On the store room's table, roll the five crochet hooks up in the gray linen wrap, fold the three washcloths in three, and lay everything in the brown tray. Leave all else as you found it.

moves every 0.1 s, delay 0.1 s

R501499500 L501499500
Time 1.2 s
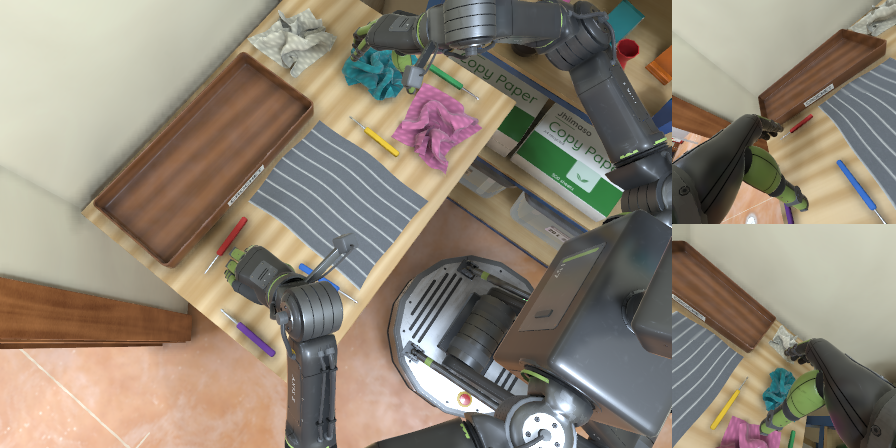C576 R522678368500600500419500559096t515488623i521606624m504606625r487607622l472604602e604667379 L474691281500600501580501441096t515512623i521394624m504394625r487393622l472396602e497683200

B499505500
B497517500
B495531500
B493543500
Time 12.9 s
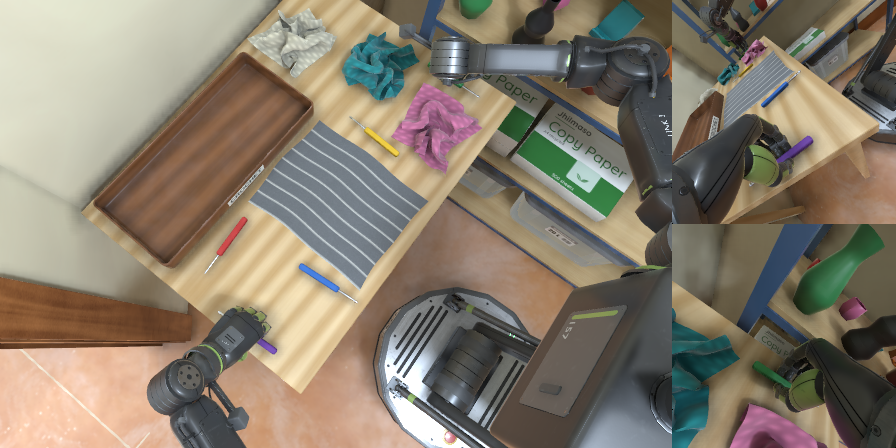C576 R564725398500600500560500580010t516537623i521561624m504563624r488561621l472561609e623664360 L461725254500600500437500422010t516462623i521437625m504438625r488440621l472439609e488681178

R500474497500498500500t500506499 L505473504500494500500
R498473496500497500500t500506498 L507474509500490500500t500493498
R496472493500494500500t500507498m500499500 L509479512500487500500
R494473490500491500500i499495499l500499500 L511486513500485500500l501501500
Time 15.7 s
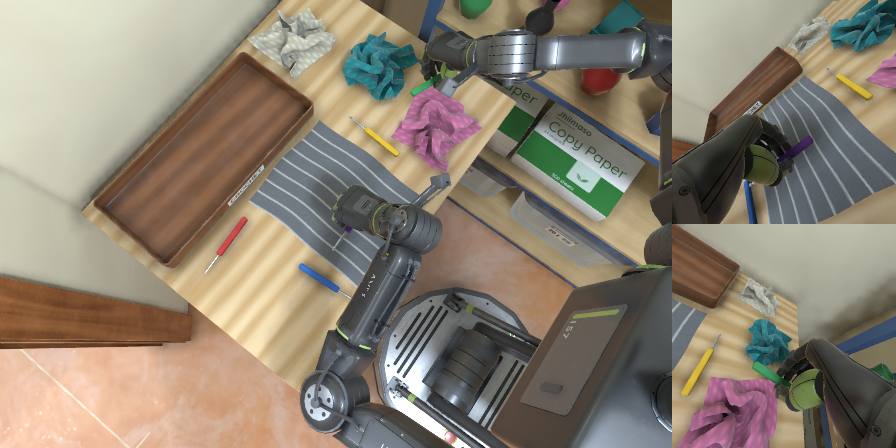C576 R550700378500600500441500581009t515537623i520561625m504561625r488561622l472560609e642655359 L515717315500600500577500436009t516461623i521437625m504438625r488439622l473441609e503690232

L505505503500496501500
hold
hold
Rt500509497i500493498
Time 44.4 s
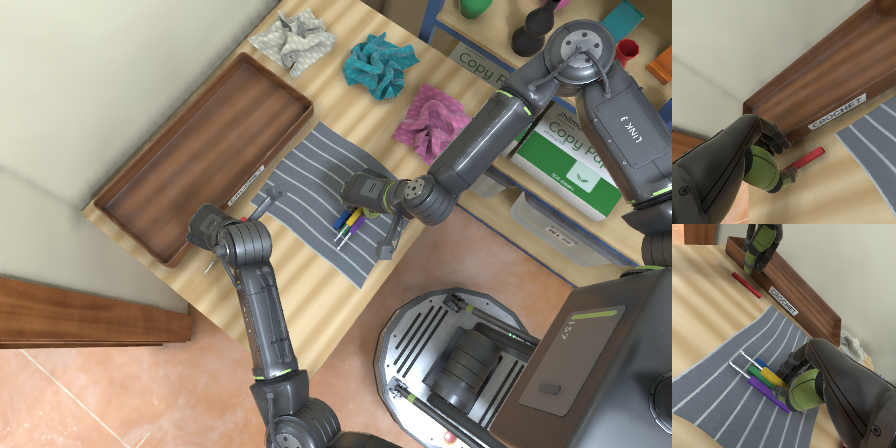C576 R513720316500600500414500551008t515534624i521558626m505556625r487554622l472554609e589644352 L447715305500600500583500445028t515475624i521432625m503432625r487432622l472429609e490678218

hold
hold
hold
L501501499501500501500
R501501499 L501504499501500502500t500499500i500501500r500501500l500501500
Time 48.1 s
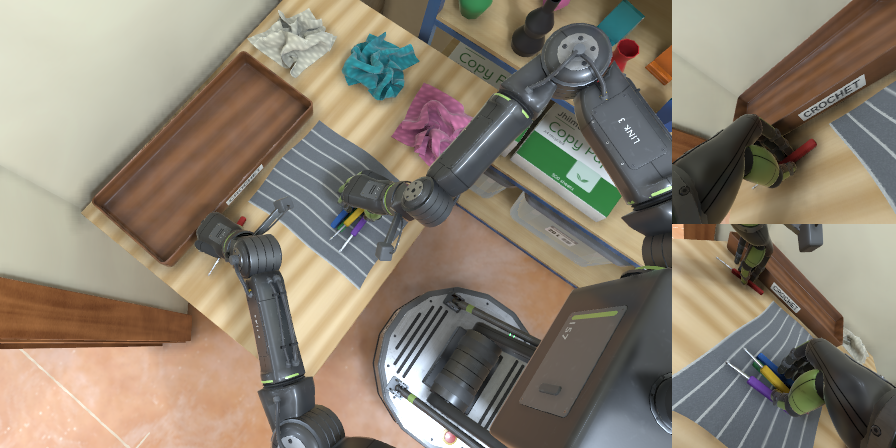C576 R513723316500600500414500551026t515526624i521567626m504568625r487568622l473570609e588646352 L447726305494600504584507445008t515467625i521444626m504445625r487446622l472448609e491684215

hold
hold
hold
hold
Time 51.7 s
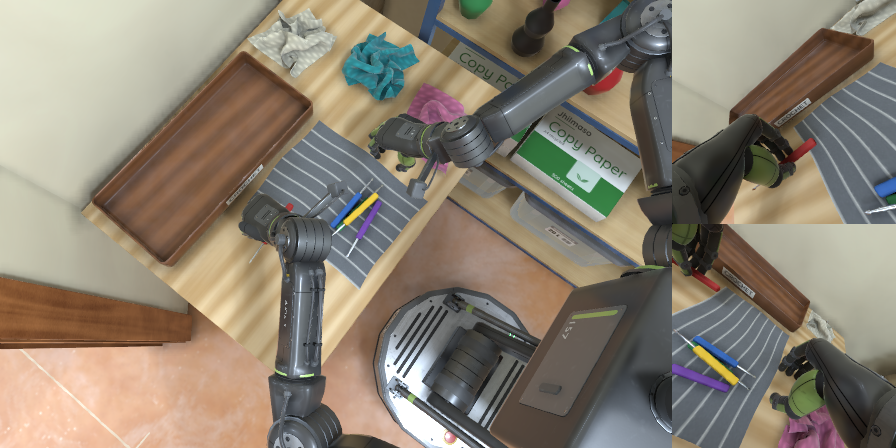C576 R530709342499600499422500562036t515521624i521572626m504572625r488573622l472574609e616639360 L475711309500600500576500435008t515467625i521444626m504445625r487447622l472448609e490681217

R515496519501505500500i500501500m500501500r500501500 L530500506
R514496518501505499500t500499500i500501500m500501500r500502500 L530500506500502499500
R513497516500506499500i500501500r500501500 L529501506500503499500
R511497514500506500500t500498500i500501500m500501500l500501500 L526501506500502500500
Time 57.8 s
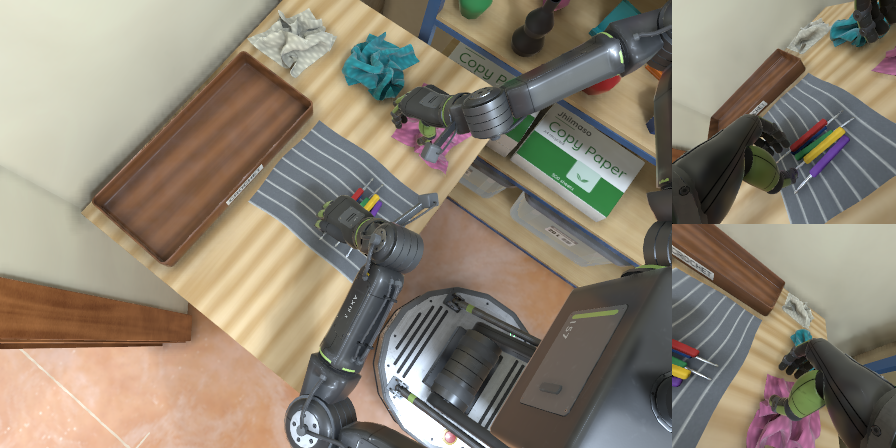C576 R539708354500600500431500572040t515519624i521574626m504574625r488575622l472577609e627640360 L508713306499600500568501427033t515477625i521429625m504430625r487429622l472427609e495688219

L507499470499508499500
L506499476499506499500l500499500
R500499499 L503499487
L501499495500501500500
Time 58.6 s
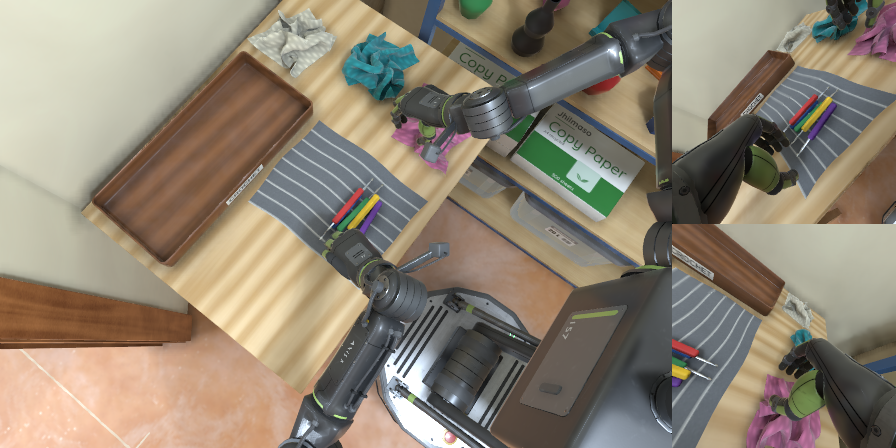C576 R539708353499600499430500571039t515519624i521573626m504574625r488574622l472577609e627640360 L511713292500600500559500419036t515479625i521428625m504428625r487427622l472425609e491689206

R502502469499490502500t500502500i500498500m500499500 L501507494502499498500t500494499i500503500m500501500
R502505464499488503500t500505499i500497499m500498499r500496500l500496500 L501508494502498498500t500498500m500502500r500502500l500502500
R503509461498487503500t500499500i500500501m500501500 L501509494503498499500t500496499m500501500
R504513461498488502500t500504500i500497500m500499500r500497500l500497500 L502510493503498499500t500500501i500502500m500503500r500502500l500502500
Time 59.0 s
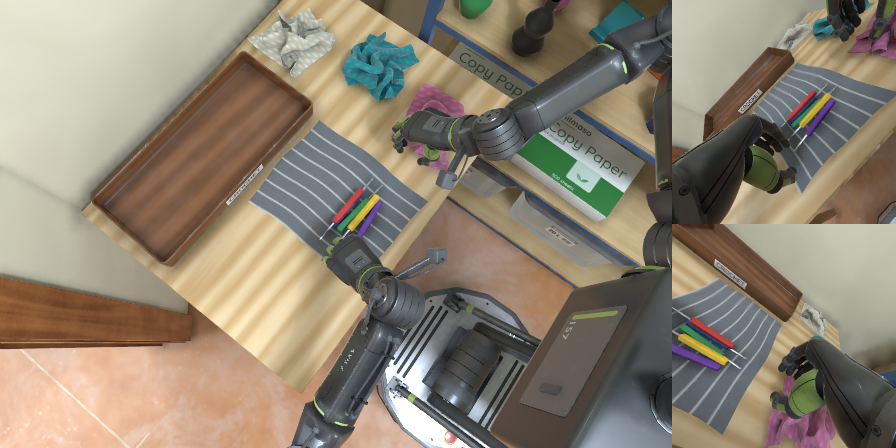C576 R539711338496600497419498558031t515525623i521570625m504572625r488570622l472572609e627642360 L512717290502600503560501420030t515475624i521430625m504429625r487429622l472427609e492691202

R504519465498490502500t500501501m500496501e491508501 L502510493502498498500t500497500m500501500
R504524470498493502500m500496501 L501509494502499498500t500500501m500503500r500502500l500502500
R504523478498495502500t500499500m500501500 L501507495502499499500
R503519484m500498500 L501506495502499499500t500501500
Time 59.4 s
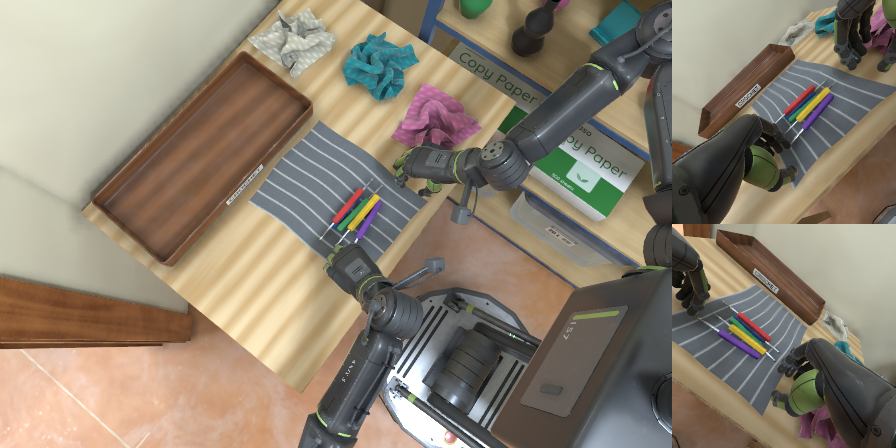C576 R541719327494600494413498549028t515526624i521568625m504569626r488568622l472571609e624645361 L512721288504600506562502421027t515474625i521432625m504431625r487431622l472429609e493693198

R502510492
R501503497500499500500 L500500499
hold
R501499500500500500500
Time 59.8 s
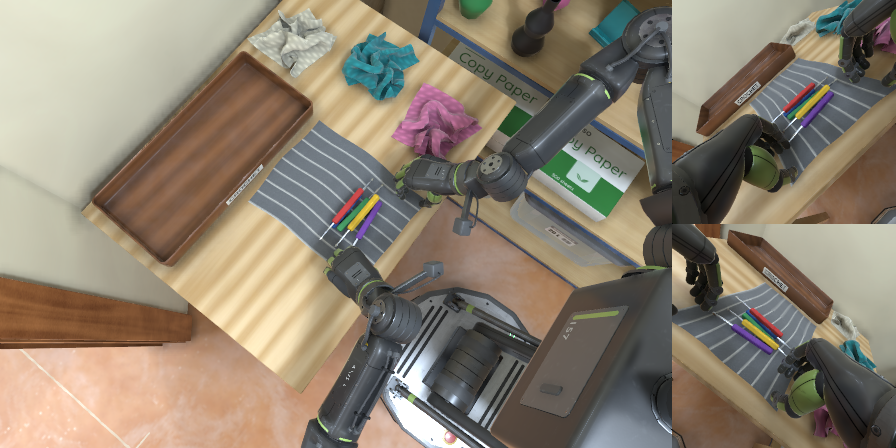C576 R541723324494600494412497547028t515525624i521568625m504568625r488568622l472571609e623649361 L512722287505600508562503422027t515474625i521432625m504432625r487432622l472430609e494695196

L501499499
R500499499
hold
L501499499
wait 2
R500501499 L500501499
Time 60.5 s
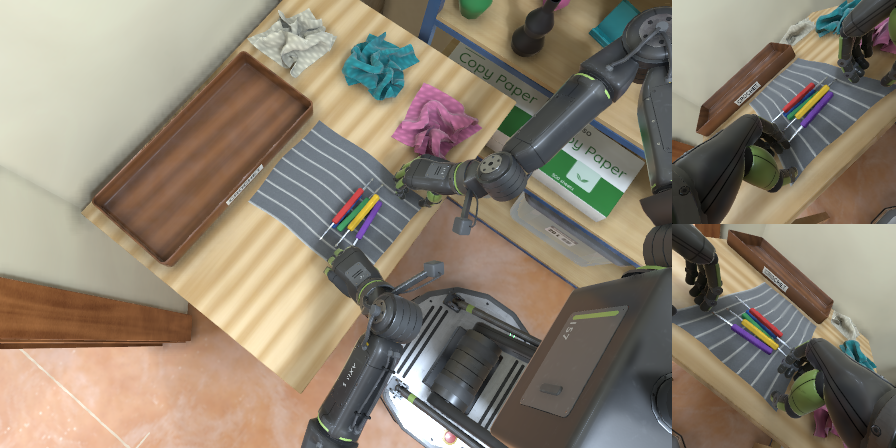C576 R541723324494600493412497547028t515525624i521568625m504568625r488568622l472571609e622649361 L513722287505600508562503422027t515474625i521432625m504432625r487432622l472430609e494695196

R500503499 L500504500
R500505499 L499506500
R500506499 L499506500
R500507500 L499506499
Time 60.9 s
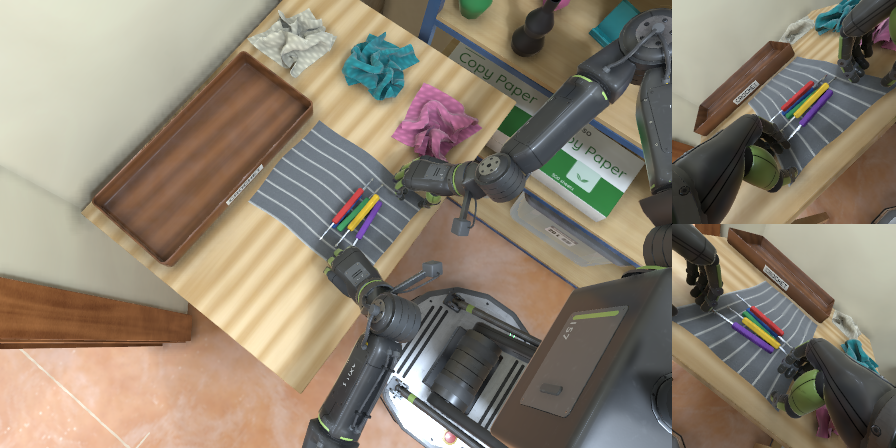C576 R541725324494600493412497547028t515525624i521568625m504568625r488568622l472571609e622650361 L512724288505600508562503422027t515474625i521432625m504432625r487432622l472430609e494695196

R499507499 L499507499
R499505499 L499506499
R500503499 L499504499
R500502499 L500502499
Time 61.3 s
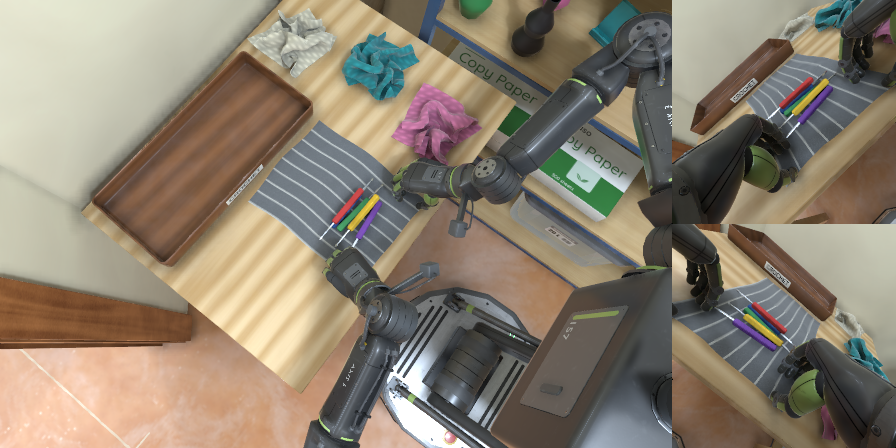C576 R541728324494600494412497547028t515525624i521568625m504568625r488568622l472571609e621652361 L512727288505600508562503422028t515475625i521432625m504432625r487432622l472430609e495696195

Rt500501501
Rm499501500
hold
hold
hold
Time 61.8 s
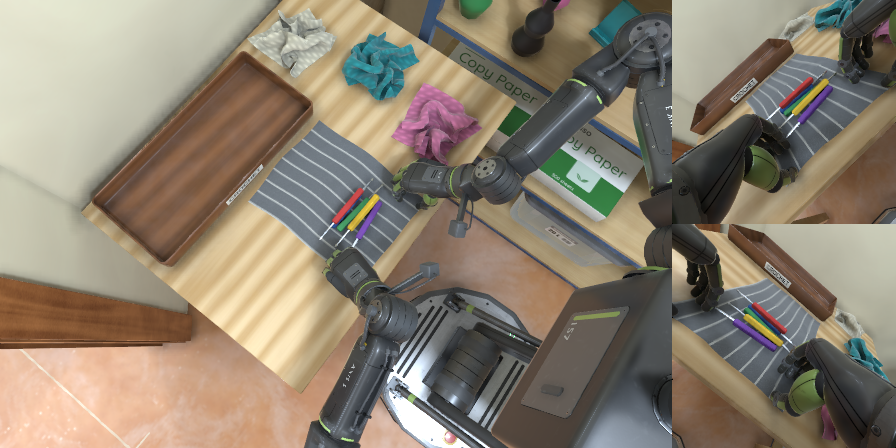C576 R541728324494600493412497547028t515525625i521568625m503568625r488568622l472571609e621652361 L512727288505600508562503422028t515474624i521432625m504432625r487432622l472430609e495696195

Rt501505499i500499500m501499500r500494500l500494500 Lt500496499i500501500r500505500l500505500
R500502500t501511497i500495499m501497499 L499502500t501487497i500506499m500503500
Rt501506499i500498500m500499500 Lt502477493i499511497m500505498
Rt500509498i500495499m500497499 Lt502476492i499513496m500506498r500502500l501502500
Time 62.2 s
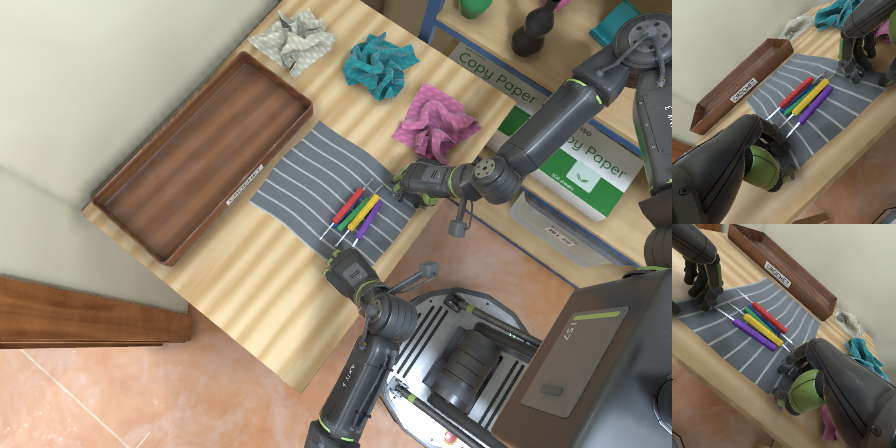C576 R540728324494600494412497547017t516533623i521564625m504566625r488563622l472565609e621652361 L511727288505600508562503422012t516463622i521437624m504435624r487436622l472434610e495696195

Rt501512496i500494498m500496499r500499500l500499500 Lt499509502i500497501m500499501r500498500l501498500
Rt501511497r500499500l500499500 Lr500497500
Rt500504499i500498499m500498500r500498500l500498500 Lm500496503
Rt499496502i500502501m500500501 Lt500507502
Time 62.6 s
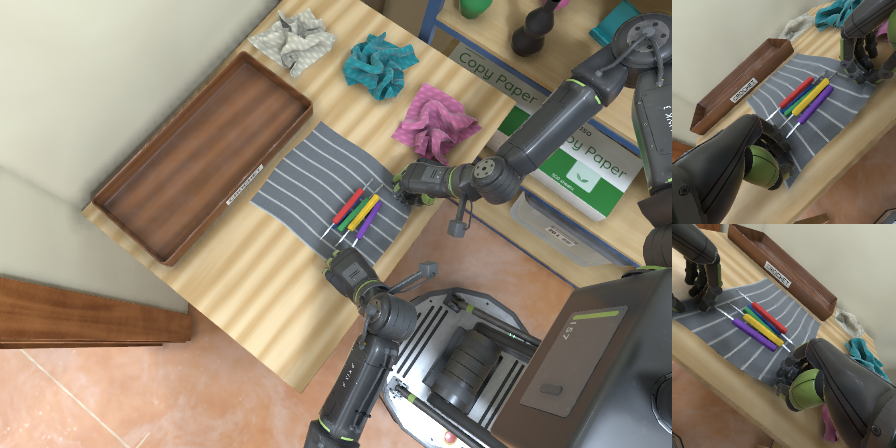C576 R540728324493600494412497547003t517543620i521559623m504563624r488562622l472564609e621652361 L511727288505600508562503422016t515467623i521436625m504436624r487435622l473433610e495697195

Rt499496502i500501501m500499501r500498500l501498500 Lr500503500l500503500
R500500500t500501500i500499500m500498500 Lt500494499i500504499m500499500r500506500l500505500
Rl500498500 Lt501486496i500508498m500502499
Rt500501500i500499500m500499500r500499500 Lt502481494i500511497m500504499
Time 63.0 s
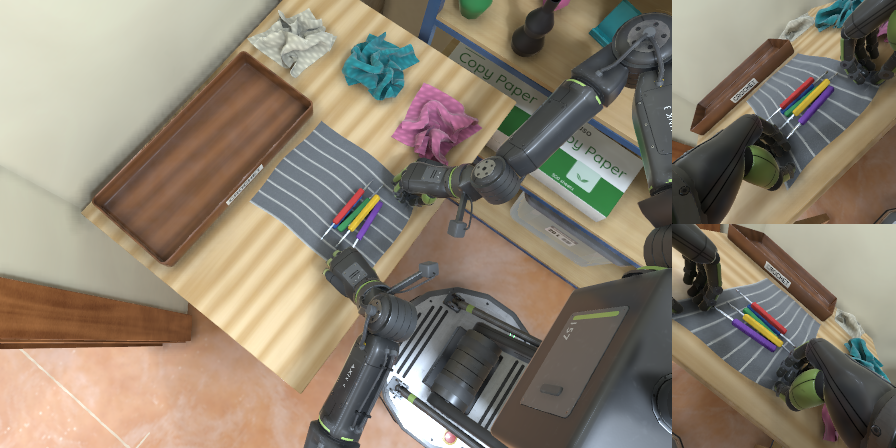C576 R540728324493600494412497547004t516541621i521559623m504562624r488560622l473562609e621652361 L511727288505600508562503422012t515464622i521438624m504437624r487439622l473437610e495696195

R500500499r500499500 L500501500t502482493i500510497m500505499l500501500
Rt500506498i500496499m500497500 Lt502482491i499510496m500507498r500502500l500502500
Rt501510496i500494498m500496499r500499500l500499500 L500500499t499514505i500496502m500499502r500499500l500499500
Rm500497500r500499500 Lt500507504i500499501m500498502r500502500l500502500
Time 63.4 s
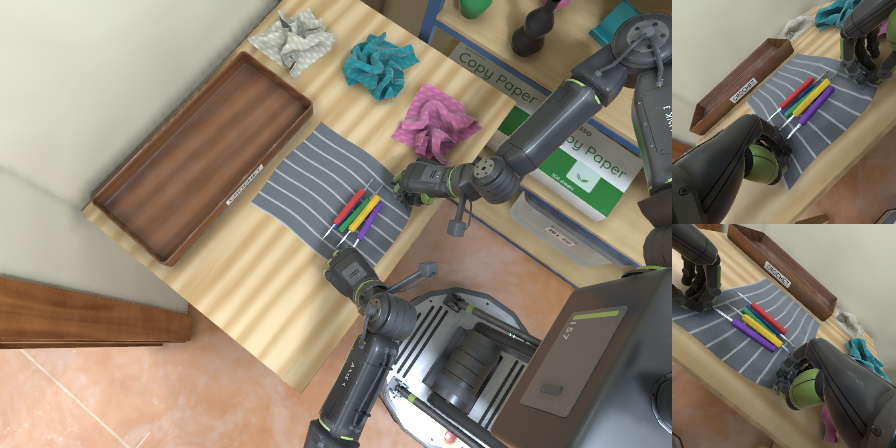C576 R540728324493600494412497547000t516544621i521557623m504561624r488559622l472561609e621652361 L511727288505600508562503422000t516451618i521443623m504442623r487441622l473438610e495697195

R500500499t501508497i500495499m500497500r500498500l500498500 Lt501498500i500505499m500500501r500502500l500503500
Rt502514493i499491497m500496499 L500500500t502484494i500509497m500502500r500504500
R500499500t502514493i499490497m500496499 Lt501488495i500507498l500503500
R500499500t502512495m500496499r500498500l501499500 Lt501493497r500502500
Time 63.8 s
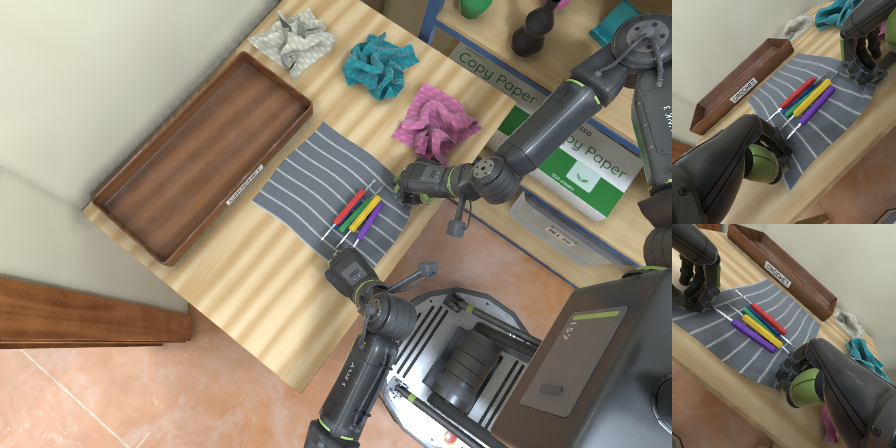C576 R540728324494600494412497547000t516549619i521557624m504557623r488557621l472559609e620652361 L511727288505600508562503422000t516453620i521444624m504443623r487443622l473441610e495697195

Rt502508497i500492497m500498500l501498500 L500500499t499513505i500497502m500497503r500497500l500497500
Rt502510496i499490497m500497500 Lt499510504i500499501m500499502r500499500l500499500
R500499499t502512494i499488496m500497499r500498500l500498500 Lt500503501i499499500m500498501r500502500l500502500
Rt503515492i499486495m500496498l500498500 L500501500t502487495i499507497m500502499r500505500l500505500
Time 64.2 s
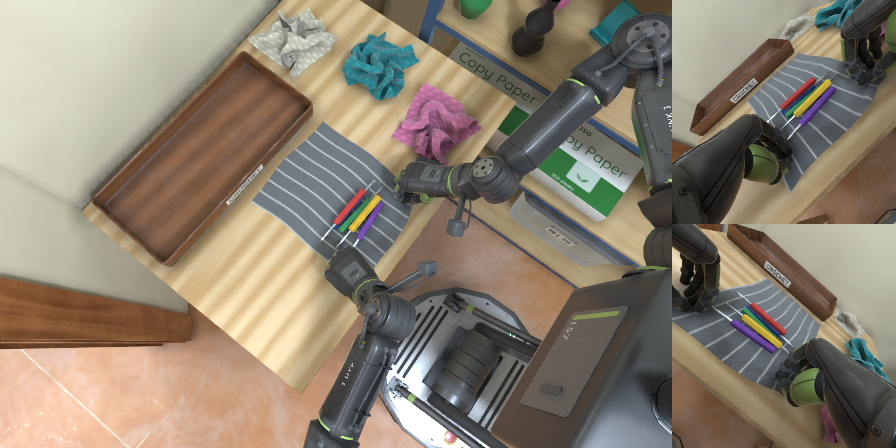C576 R540728324494600494412497547000t515549620i521557624m504555623r488555622l473557609e620652361 L511727288505600508562503422001t515459623i521443625m504444624r487443622l472441610e495696195

R499500500t504519490i499484494m500495498r500498500 Lt503475489i499513495m500505498
Ri499484493 L500500500t504473486i499515494m500506498
R500499499m500495498l500499500
Rt504519490i500483493r500499500l500499500 Lm500505498
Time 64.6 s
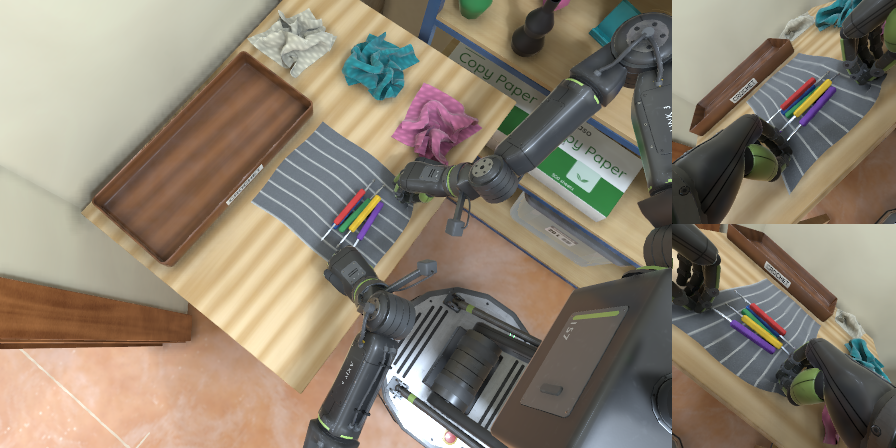C576 R540728324493600493412497547000t515551619i520556625m504553623r488553622l473555609e620652361 L511727289505600508562503422000t515451620i521444624m504446623r487447622l472445610e495696195

Lt500507504i501502501m500501502r500505500l500506500
Rt504519489m501495498l500499500 Lt500506504
Rm501494498r500499500l500499500 Li501503501m500502502r500505500
Rt504517490r500498500l500498500 Lt500499501i500505500m500503501
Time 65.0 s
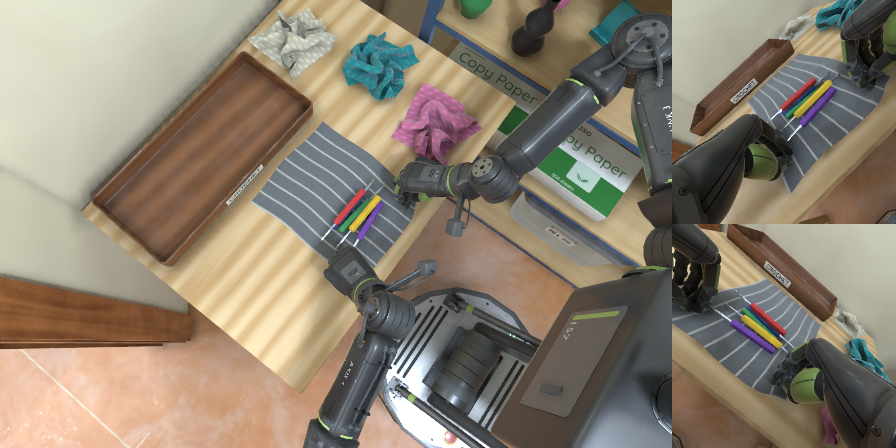C576 R540728324494600493412497547000t515554619i524552624m504553623r488552622l472554609e620652361 L511727289505600508562503422000t515456624i521445626m504448624r487452622l472450610e495696196

Lt500497501i500506500m500503501
Rt500490506i497499502m500499502r500496500l500496500 Li500507498m500504500
Rt500484506i498503502m500503502r500506500l500502500 L501502498m500504500
R500497499m500504502l500505500 L501500498t500499499i499504499m500501500r500498500l500498500
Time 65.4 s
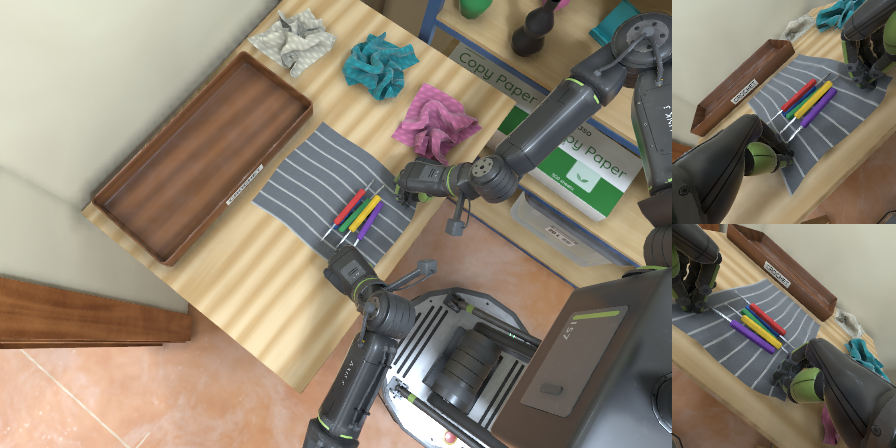C576 R539728324493600494412497547000t515549622i523554626m504552624r488550622l472551610e620652361 L511727289505600508562503422000t514457626i522449626m504451626r487453622l472451610e495696196

R500496499t500486503i498504499m500508502r500508500l500510500 L501498498t501500499i499500500m500498500r500496500l499495500
R500494499m500507501r500505500l501506500 L501496498t500508499i499493500m500490501r500489501l500492500
R501493499t500494500i499505500m500505500r500505500l500506500 L501494499t501501499i500497500m500496500r500495500l500495500
R501494499i500504500l500504500 L501494499t501508499i500493499m500491499r500492499l500491500
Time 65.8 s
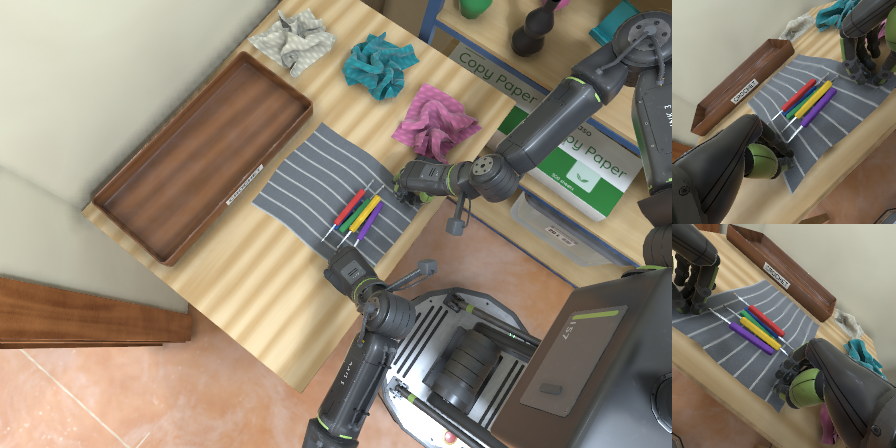C576 R539726324494600493412498547008t515536625i521558625m504560626r488558621l473560609e620651361 L511726289505600507562503422000t514461625i521447626m504446626r487446622l472445609e495696196

Rt500495500i500505500m500503500r500505500l500505500 Lt501503500i500495500m500497499r500496499l500495500
R500498499501500500500t500496500i500504500m500503500r500504500l500505500 L501498499500501501500t500509500i500491500m500491500r500491500l500493500
R500499500502499500500t500495500i500505500m500504500r500505500l500505500 L501498498500502501500t500505500i500494500m500496500r500495501l500495500
Rt500495500i500504500m500504500r500504500l500505500 L502498497500503502500t500508500i500492500m500493500r500492500l500492500
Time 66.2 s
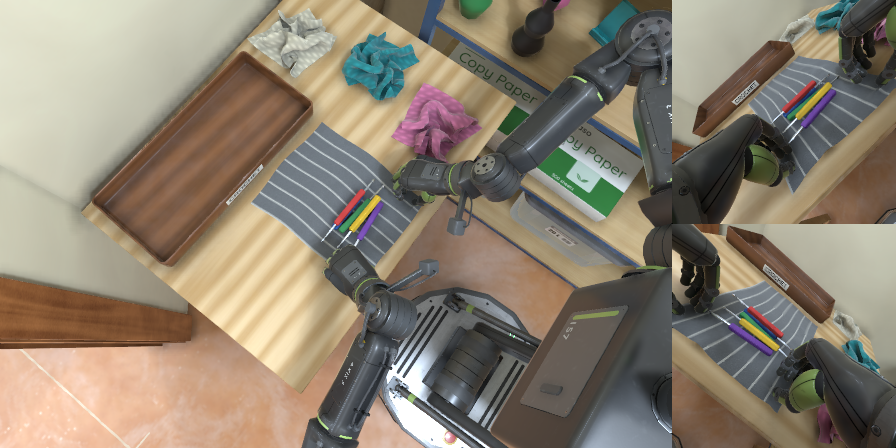C576 R540725325494600494412497547017t515531625i521563625m504563626r488564621l473566610e621650361 L511725289504600507562503421014t515467625i521439626m504439625r487439621l472438609e494696196

R500499500502499500500t500495500i500504500m500504500r500504500l500504500 L502498497500503502500t500504500i500496500m500496500r500496500l500495500
R500498500503499500500t500496500i500504500m500504500r500504500l500504500 L502499497500503502500t500506500i500494500m500494500r500494500l500494500
Rt501496500i500504500m500504500r500504500l500504500 L502499496499503502500m500496500r500496500l500496500
R500499499502499500500i500503500r500503500 L502499496499503502500t500504500i500496500m500496500r500496500l500495500
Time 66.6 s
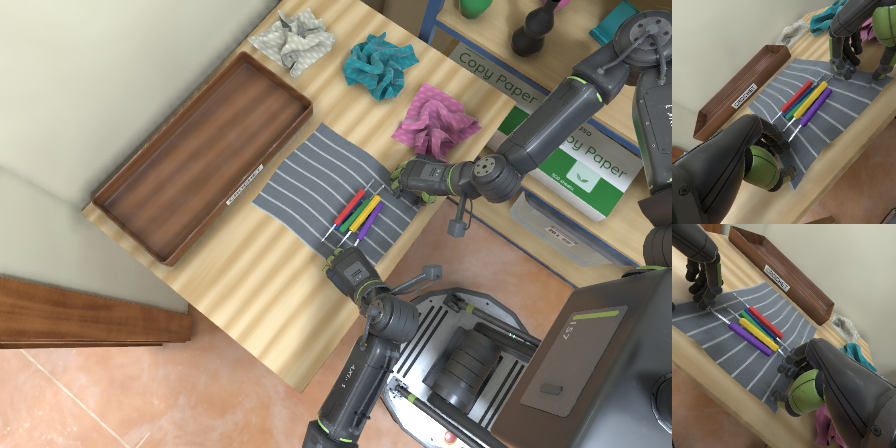C576 R539725325494600498411495545029t515525624i521569625m504569626r488570621l472572610e620650361 L512725287501600507557505418028t515475625i521432625m504432625r487431622l472429610e494695195

L502499497500502502500
R501499499501499500500t500499500 Lt500502500
R501499499 L501499499500501500500
hold
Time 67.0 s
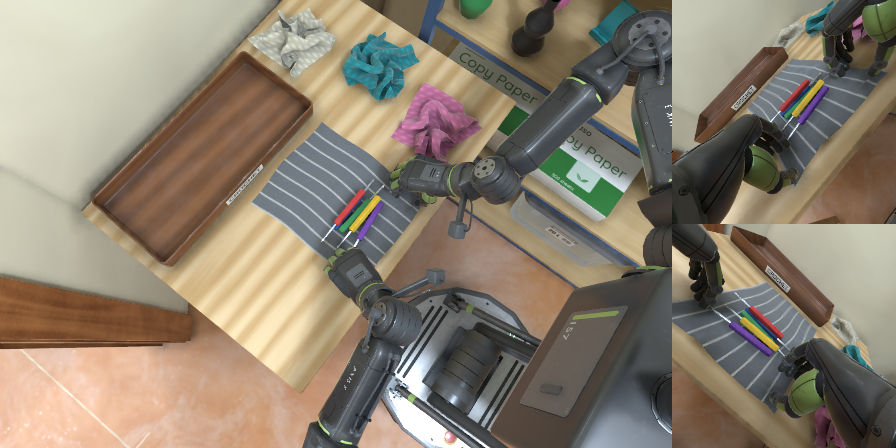C576 R539725325494600499410495544032t515523624i521570625m504570626r488571622l473573610e620650361 L512725287500600506556505417032t515477625i521430625m504430625r487429622l472426610e494695195

hold
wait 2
R501501499 L500501499
R501503499 L500503499
R501504498 L500505499
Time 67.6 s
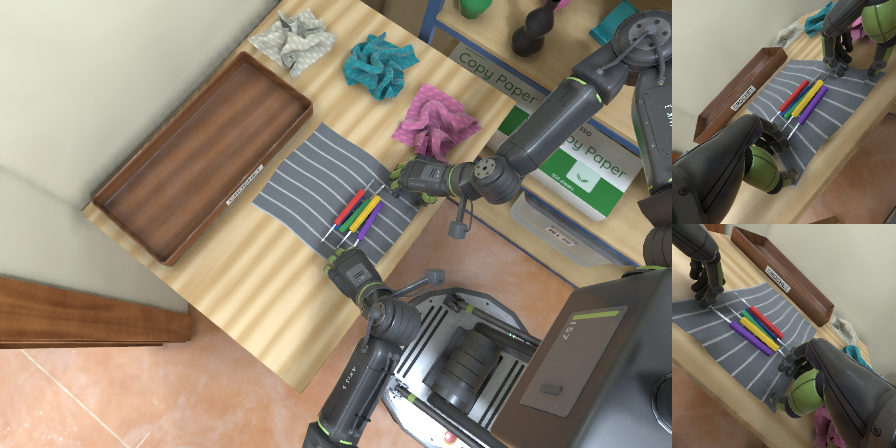C576 R539726325494600499410495544032t515523624i521570625m504570626r488571622l473573610e620650361 L512725287500600506555505417033t515477625i521430625m504429625r487429622l472426610e494695194

R501505498 L500505499e499499499
R502505498 L500504499
R502504499 L500504499
hold
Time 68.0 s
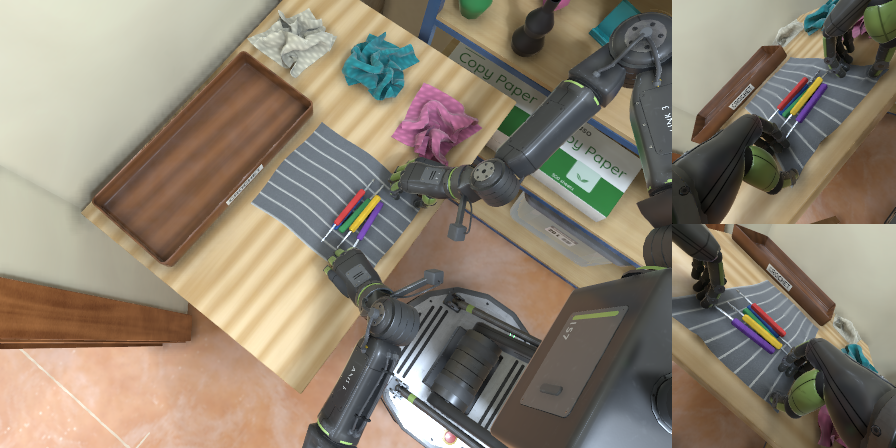C576 R540727325493600499410495544032t515524624i521570625m504570626r488571622l473573610e620652361 L512726287500600506555505417033t515477624i521430625m504429625r487429622l472426610e494695194

hold
Rt500497501
hold
hold
Rt500502500i500498500m500498500r500493500l500493500 L500504500t500497500i500502500m500501500r500506500l500507500
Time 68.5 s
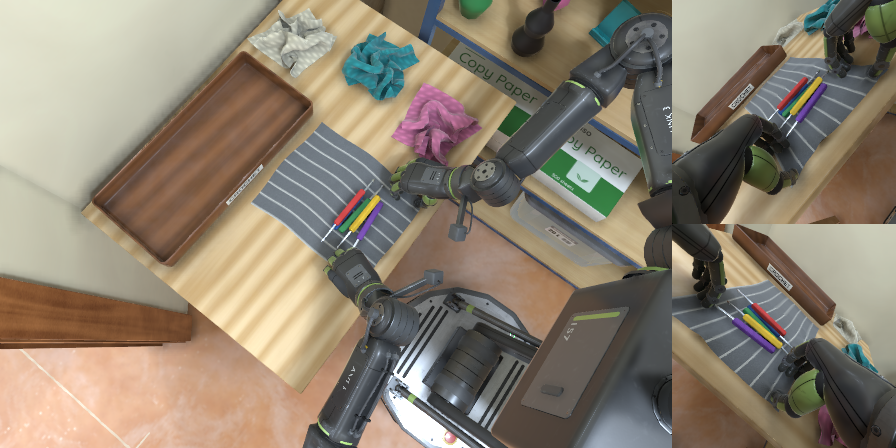C576 R540727324494600499410495544031t515524624i521570625m504570626r488571622l473573610e620652361 L512727287500600506555505417033t515477624i521430625m504429625r487429622l472426610e494695194

R500504500t501506499i500496499m500497499 Lt501492498i500504499m500502499
Rt500501500i500499500m500499500e497500500 Lt501487497i500506498m500503499
Rt501506499i500497499m500498499 L499504501501500501500t501489498i500505499r500502500
R499503501501500501500t501509498i500496499m500498499r500499500 Lt501491498i500504499m500502499
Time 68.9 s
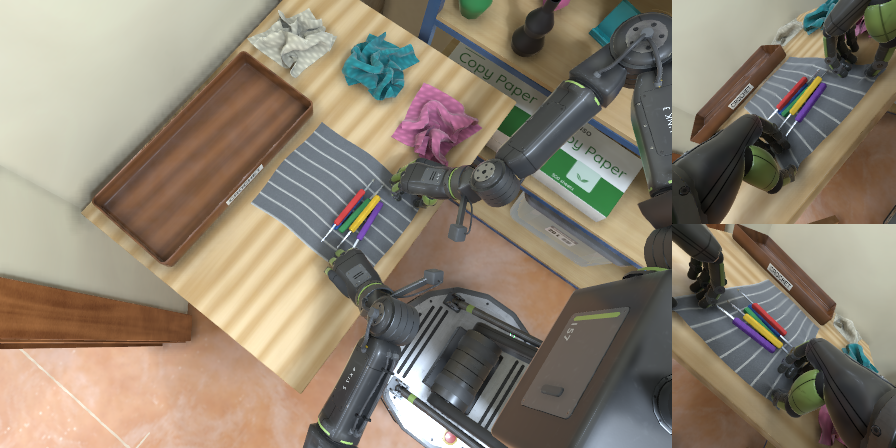C576 R540728324494600499410495544026t515527624i521568625m504568625r488564622l472566610e619651361 L512727287500600506555505417021t515469622i521434624m504432624r487435622l472433610e494695194

Lt501494499i500503500m500503500r500501500l501501500
R499502501t501509498i500496499m500497499r500499500l500499500 L500501500t501495499i500503500r500502500l501502500
R499501500501500501500t500502500i500498500m500498500r500499500l500498500 L500501500501500501500t500496500i500503500m500503500
Rt499496503i500500502m500497501r500496500l500496500 L500501500t500497500i500503500m500503500r500503500l500503500
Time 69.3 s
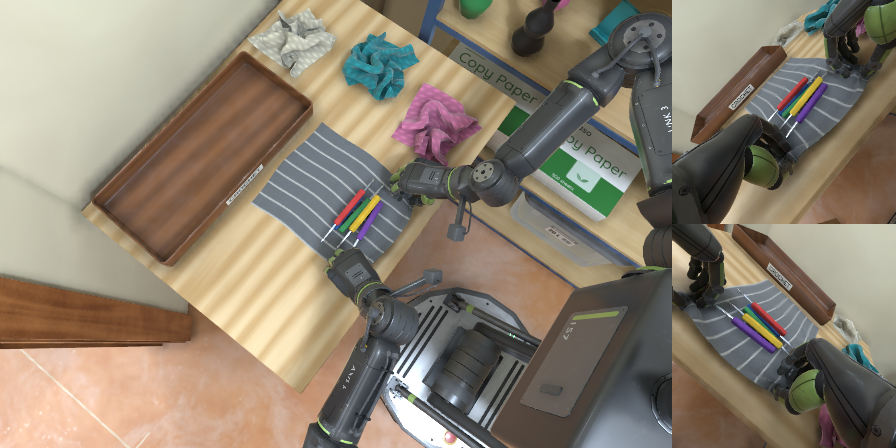C576 R539728325493600499410494544012t516537621i521563624m504565624r488563622l472566610e619652361 L512727288499600507555506417010t516462621i521438624m504435624r487436622l473435610e494695194

R500500499t499495503i500494501m500492501r500495500l500494500 Lt500497499i500503499r500503500l500503500
R500501500500500501500t499496503i500498501m500497501r500495500 L500501499501500500500t500497499i500503499m500503500r500503500l500503500
R500502500t499499502i500495500m500495500r500495500l500494500 Li500503499r500503500l500502500
R500502500501500501500t499500501i500496500m500495500r500495500l500494500 L500500500
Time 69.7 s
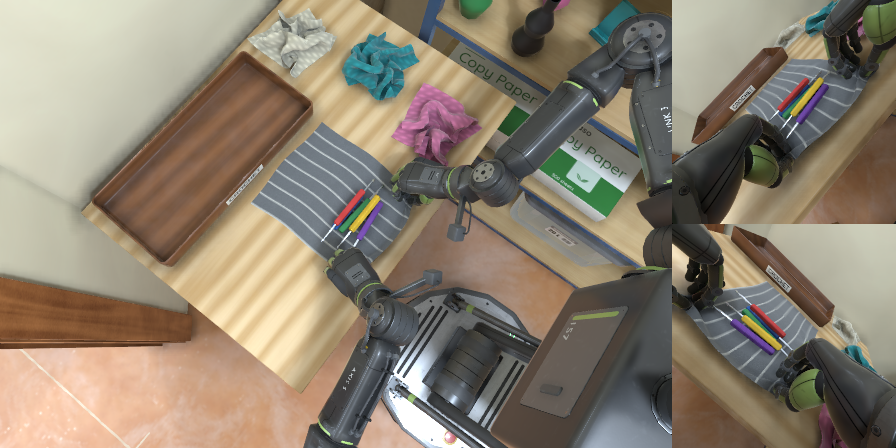C576 R539728325492600500410492544008t516536624i521560625m504560625r488558622l472559610e619652361 L511727288499600509555508417003t516458620i521442623m504439624r487440622l473438610e494696194

Rt499502501i500495500r500495500l500494500 L500500500500500501500t500498500l500501500
Rt499503500i500495500m500495500r500495500l500494500 Li500502500m500501500l500501500
Rt500504500i500495500m500495500r500495500l501494500 Lr500501500
Rt500504500i500495500m500495500r500495500 Lm500501500l500501500
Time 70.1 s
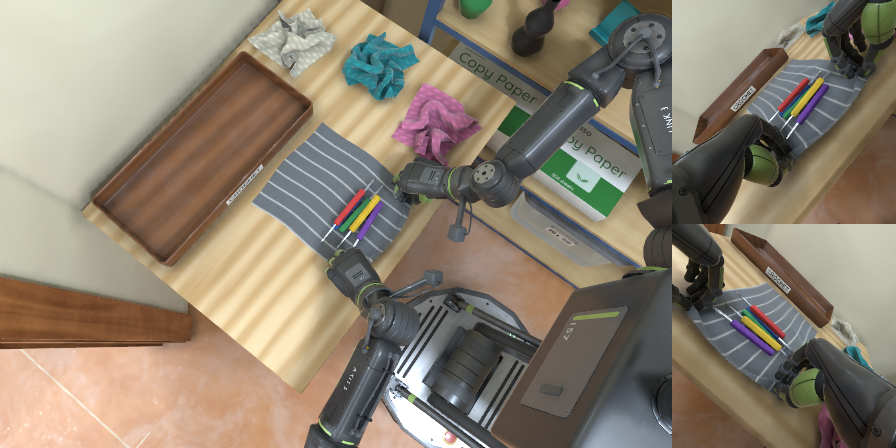C576 R539728325491600501410492544001t515539624i521555626m504555625r488552622l472552610e619652361 L511727288498600509555509417001t516457621i521443623m504439623r487441622l473439610e494696194

Rt500503500i500494499m500494499r500495500 Lt500498500i500502500m500502501r500501500l500502500
Rt500504501i500494499m500494500 Lr500501500
Rt500505500 Lt500497499i499503499m500502500r500501500
R501503499500501500500t500505499m500498499 Lt500496499i499504499m500502500r500502500l500502500
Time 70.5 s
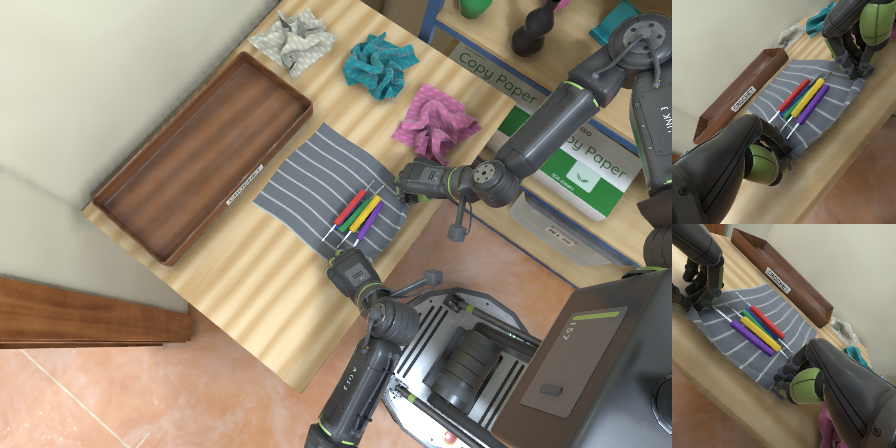C576 R538727325491600501410491544000t515541626i522549625m504550627r488547622l473549610e619652361 L511727288498600509555509417000t516457621i521443624m504441624r487443622l473441609e494696194

Rt501512496i499494498m501495498
Rt501518493i499491496m501493496
R501504500 Li500505499m500502500r500501500
Lr500501500l500501500
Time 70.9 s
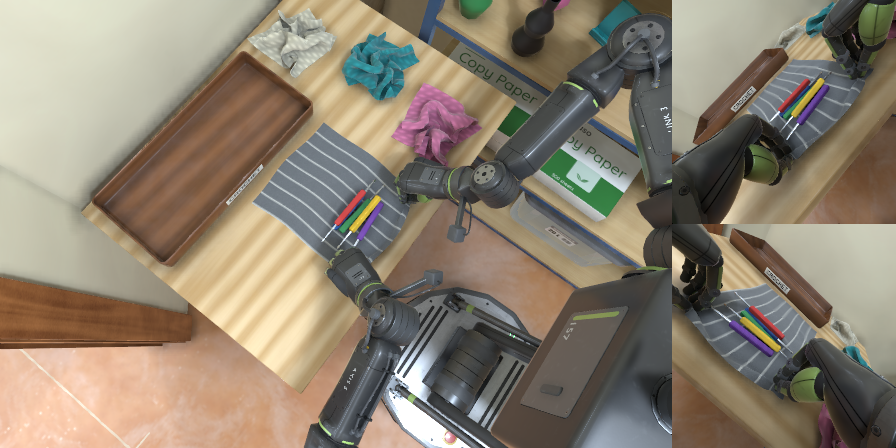C576 R538727325490600501411491544000t515542625i522548625m504550626r488547622l473549610e619652361 L511727288498600509555509417000t516457621i520443624m504442624r487444622l472443609e494696194

Rt502517494 Lt500495499
Lm500502499r500501500
Li500505498r500501500l500501500
R502501499 L500499499t500494498i500506498m500502500r500502500
R502499499 L500497500l500501500
R501497500 L500495500
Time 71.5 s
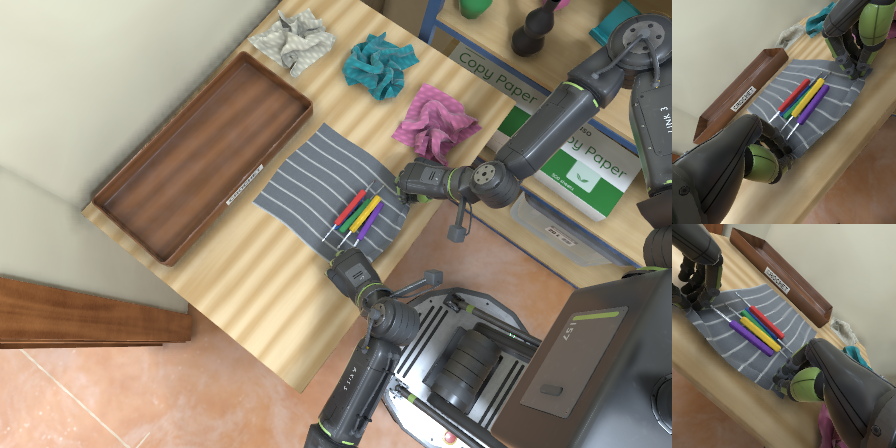C576 R539727325491600501411491544000t515542625i523548625m504550626r488547622l473549610e619652361 L511727288498600509555509417000t516456622i521443625m504444624r487447622l472444610e494695194

R501494500 L501493500i500507498m500501500l500501500
R500492499 L500491499t501494498
R500491499 L499491499m500501500r500501500
R500492500 L498492500i499507498l500501500
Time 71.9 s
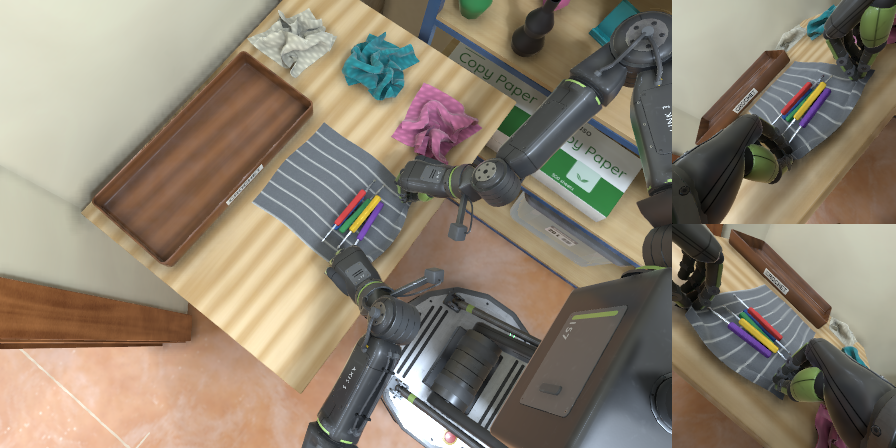C576 R539725325491600501411491544000t515542625i523548625m504550626r488547622l473549610e620651361 L511724288498600509555509417000t516456622i522443625m504445624r487447622l472445610e493694195

R500493501 L499493500t501493498m500501500
R499494500 L499494500r500501500
R499495500 L499495500i499508497m500501499l500501500
R500497499 Lt501492497m500502499r500501500
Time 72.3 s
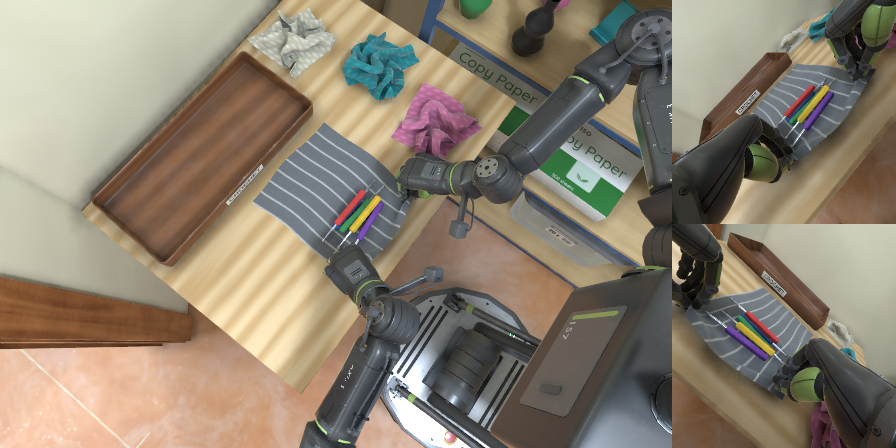C576 R538723326491600501411491544000t515542625i523548625m504550626r488547622l473549610e620650361 L510722289498600509555509417000t515456622i521443625m504446624r487448622l472446610e493694195

hold
Lm500501500
hold
hold
hold
Ll500501500
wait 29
R500497500 L499498499
R500496501 L498496500
